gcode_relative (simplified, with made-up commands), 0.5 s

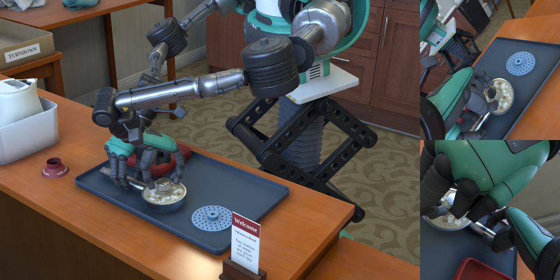R 523 161 25, 2 0 -100, 85 53 2, 19, tips 17 31 123, 25 65 124, 11 65 124, -10 42 56, -22 42 51. L 468 251 63, 0 0 -100, 99 13 0, 40, tips 15 -19 124, 24 -74 126, 6 -75 125, -10 -40 66, -22 -39 59. Base. Camera 726 1193 680, -32 -82 -47, -93 37 -1

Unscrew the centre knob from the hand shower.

T1 G91 G1 X0.0 Y0.0 Z0.0 A0.0 B0.0 C0.0 S4.4
T2 G91 G1 X-3.4 Y-0.3 Z-0.1 A0.0 B-0.3 C20.9 S22.0
T2 M100 (thumb) 1.0 -13.9 -2.4
T2 M100 (index) -0.9 7.7 -1.4
T2 M100 (middle) 0.0 7.5 -1.3
T2 M100 (ring) 0.0 -0.5 -2.4
T2 M100 (little) 0.5 0.0 -2.2
